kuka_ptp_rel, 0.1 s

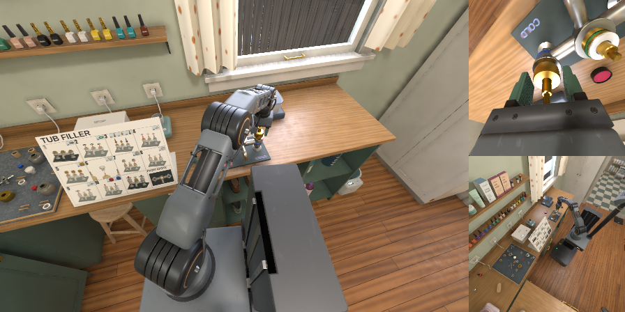R joints 120 55 60 0 65 166, -234 -520 132, 0 0 -100, 96 -27 0, 52. Torso joints 579. Base. Head -95 52. Camera -67 91 739, -5 -61 -79, -100 9 0

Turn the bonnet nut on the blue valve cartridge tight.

PTP_REL {A1 -0.09, A2 -0.05, A3 0.12, A4 -0.01, A5 -0.05, A6 -12.32}
GRIP(58.3)
